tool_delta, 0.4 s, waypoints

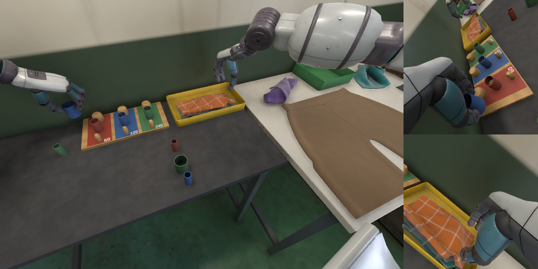R 98 402 645, 0 100 0, -53 0 85, 52, tips 21 22 153, 30 94 154, 6 94 154. L -476 410 491, -12 97 20, -86 0 -51, 36, tips 21 -28 153, 30 -83 154, 5 -86 154. Head -32 49. Camera 530, 0 75 66, 100 0 0

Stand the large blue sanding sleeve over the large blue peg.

R500500500500500500501t500500500i500500500m500499500 L510357508502500505486t500493499i500505499m500502499
